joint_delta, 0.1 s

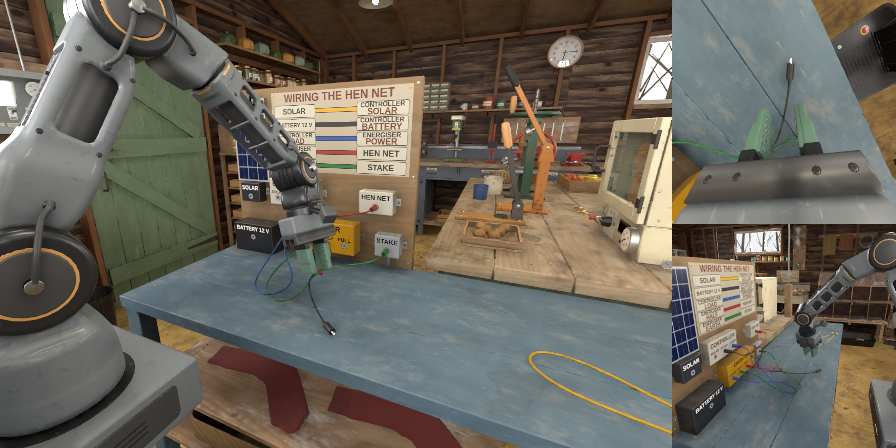R joints 16 20 115 -25 50 114, 428 -166 119, -12 -30 -95, -92 40 0, 27. Torso joints 485. Base. Camera -89 -457 375, 87 41 -28, 43 -90 -1

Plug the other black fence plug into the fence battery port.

R539541506490476570500 B500500500
